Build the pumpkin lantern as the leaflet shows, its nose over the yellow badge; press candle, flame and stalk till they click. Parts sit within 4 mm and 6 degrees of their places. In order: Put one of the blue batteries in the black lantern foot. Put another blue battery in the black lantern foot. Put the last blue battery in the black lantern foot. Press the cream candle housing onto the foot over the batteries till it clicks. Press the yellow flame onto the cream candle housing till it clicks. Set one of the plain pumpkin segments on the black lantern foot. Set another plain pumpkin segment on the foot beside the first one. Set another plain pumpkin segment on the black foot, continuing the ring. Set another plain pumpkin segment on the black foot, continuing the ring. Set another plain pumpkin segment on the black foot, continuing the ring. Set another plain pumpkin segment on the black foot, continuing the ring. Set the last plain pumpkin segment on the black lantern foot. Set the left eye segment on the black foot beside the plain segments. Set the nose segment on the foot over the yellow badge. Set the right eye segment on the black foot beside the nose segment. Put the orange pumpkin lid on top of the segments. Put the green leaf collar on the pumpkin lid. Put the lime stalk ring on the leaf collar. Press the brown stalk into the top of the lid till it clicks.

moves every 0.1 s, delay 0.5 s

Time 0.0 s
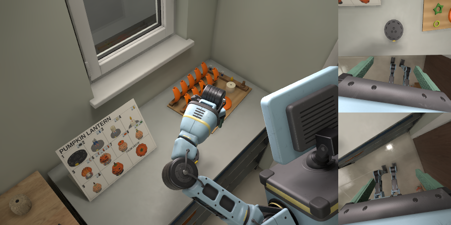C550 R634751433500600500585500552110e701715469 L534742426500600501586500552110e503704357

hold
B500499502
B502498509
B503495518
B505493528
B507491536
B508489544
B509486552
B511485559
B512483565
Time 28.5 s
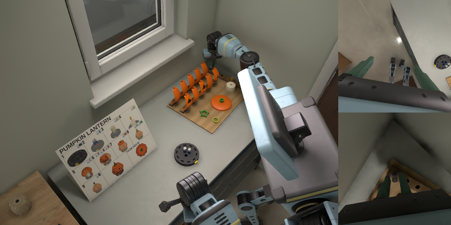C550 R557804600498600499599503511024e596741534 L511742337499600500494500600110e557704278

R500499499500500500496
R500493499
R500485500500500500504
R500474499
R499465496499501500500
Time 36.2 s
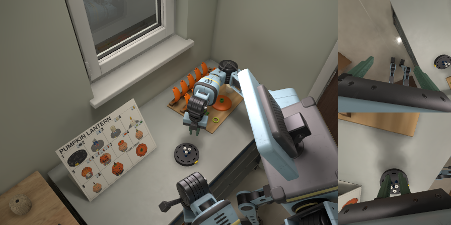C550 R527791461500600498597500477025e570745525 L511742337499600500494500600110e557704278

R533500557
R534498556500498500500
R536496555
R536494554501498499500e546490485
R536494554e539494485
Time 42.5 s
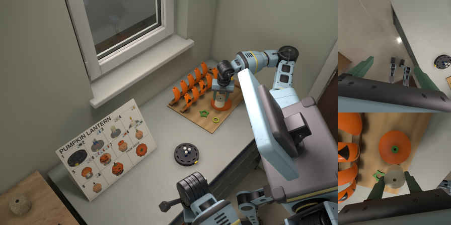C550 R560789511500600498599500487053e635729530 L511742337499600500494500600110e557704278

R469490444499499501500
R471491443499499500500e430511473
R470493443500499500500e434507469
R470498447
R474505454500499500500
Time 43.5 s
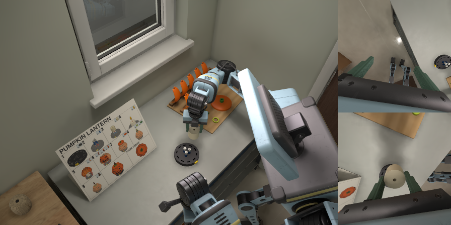C550 R523782453500600499600499491053e560744519 L511742337499600500494500600110e557704278

hold
hold
R500500501
hold
R500503500
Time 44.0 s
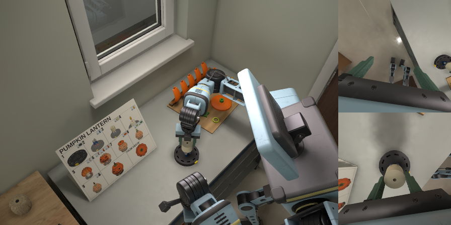C550 R516790442501600499600499492053e550749510 L511742337499600500494500600110e557704278

R500509500
R500515500
R500517500
R500517500
R500517500
R500516500
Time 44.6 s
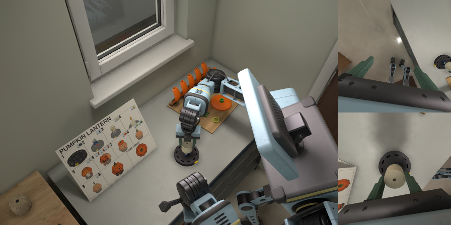C550 R516791442500600499600499492053e551750510 L511742337499600500494500600110e557704278

R500514500
R500513500
R500517500
R500519501
hold
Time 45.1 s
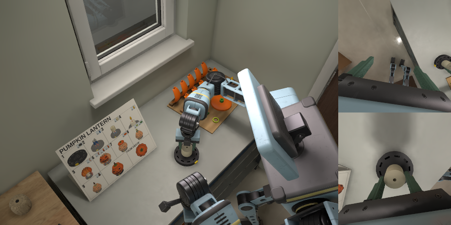C550 R516800442501600498600499491053e552754510 L511742337499600500494500600110e557704278

R500513501
R500508501e499499499
R500506501
hold
hold
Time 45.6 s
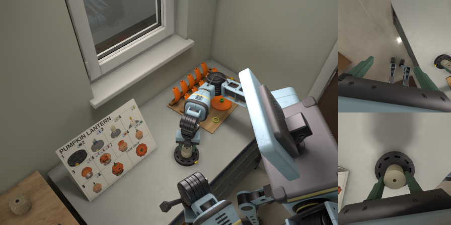C550 R516802442500600498600500492054e552755510 L511741337499600500494500600110e557704278

R500503501
R500501501
R500500501
R500499500
R500498500
hold
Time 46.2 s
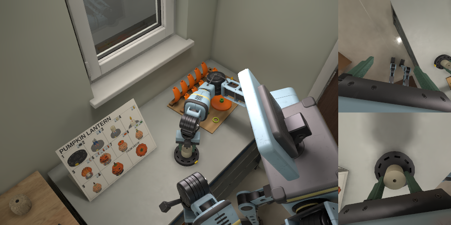C550 R516802442500600498600500492053e552754511 L511741337499600500494500600110e557704278

hold
R500499501501500500515
hold
R500499500
hold
R500499500
R500493500
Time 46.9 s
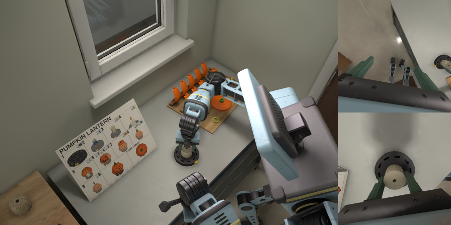C550 R516802442500600498600500492054e552754511 L511741337499600500494500600110e557704278

R501486501
R503481504
R506479511
R513480525500499500500
R521483540499498500500
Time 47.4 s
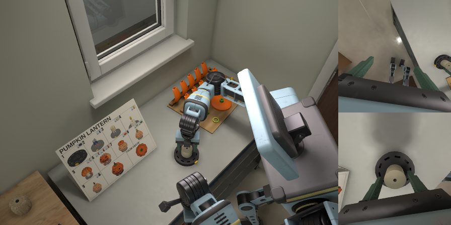C550 R516802442500600499600500492068e552754510 L511742337499600500494500600110e557704278

R527488550500498500500
R530491555500498499466
R531494557500497499500
R531496557
R530498558500498500500
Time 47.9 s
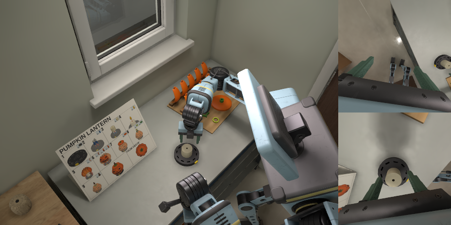C550 R520791450500600499600500493068e556749515 L511742337499600500494500600110e557704278

R530499558500497500500
R530499559501497500500e567483503
R529499559501497499500e562486498
R529499558500497500500
R530499558500497500500
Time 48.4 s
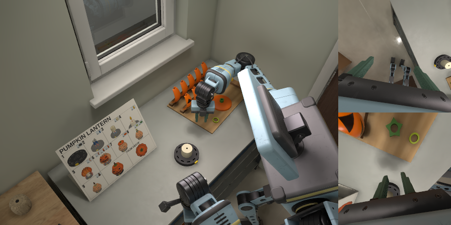C550 R536788480500600498600500497034e588741532 L511742337499600500494500600110e557704278

R531497557500497499500e543491488
R531496556501497499500e536495488
R532495556501497500500e531497488
R533495556500497500500e528495488
R534495556500497500500e521497490
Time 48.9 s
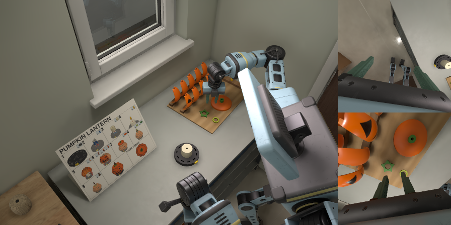C550 R551787511499600498600501502034e624731533 L511742337499600500494500600110e557704278

R534497555e516499492
R533500554501498500500e510501495
R533504553e505503498
R529511545501498500500e501504500
R523518536e498506502
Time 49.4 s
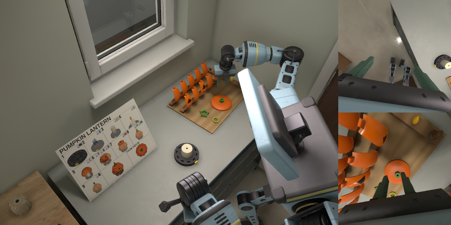C550 R568785542498600498600502508034e643728526 L511742337499600500494500600110e557704278

R514523524e495507504
R507525513e495507504
R502520504
R500513500
R500506500
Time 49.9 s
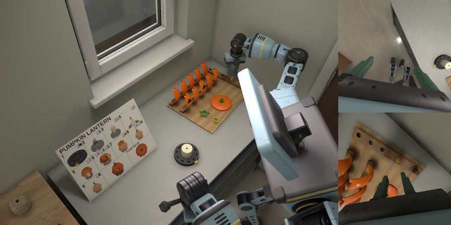C550 R585788569498600498599503511034e648728524 L511742337499600500494500600110e557704278

R500502500
hold
hold
R500506500
R500513500
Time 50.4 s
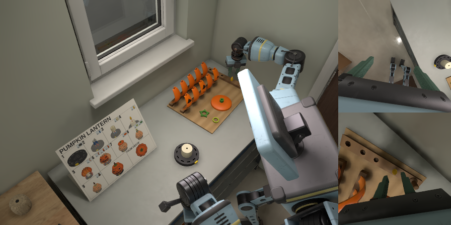C550 R588798574498600499599502511034e647731525 L511741337499600500494500600110e557704278

R499518500
R499519500
R500516500
R501512500500500500466e499505501
Re501505500
hold
